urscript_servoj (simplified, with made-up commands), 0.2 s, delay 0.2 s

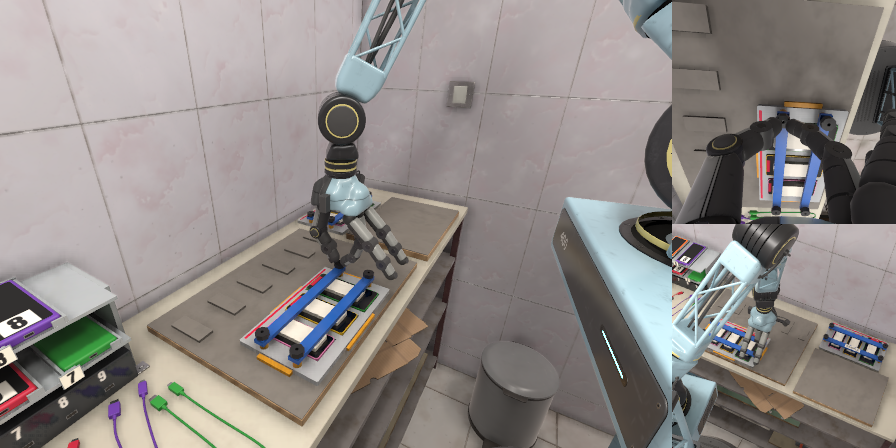R joints 47 37 32 129 -47 27 -148, 526 -163 77, -1 0 -100, -99 15 1, 4, tips 0 -15 176, 30 124 157, 0 12 178, -30 125 157. Torso joints 481. Camera 309 418 447, 33 -84 -43, -93 -37 1
servoj([0.8177, 0.6541, 0.5624, 2.2440, -0.8197, 0.4627, -2.5753])
rq_move(248)
set_thumb([0.000, -0.015, 0.176])
set_index([0.030, 0.124, 0.157])
set_middle([0.000, 0.012, 0.178])
set_ring([-0.030, 0.125, 0.157])
set_torso([0.481])

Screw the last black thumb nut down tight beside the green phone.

servoj([0.7261, 0.6233, 0.4561, 2.2467, -0.7018, 0.4147, -2.2429])
rq_move(255)
set_thumb([0.000, -0.008, 0.173])
set_index([0.030, 0.122, 0.159])
set_middle([0.000, 0.001, 0.174])
set_ring([-0.030, 0.123, 0.159])
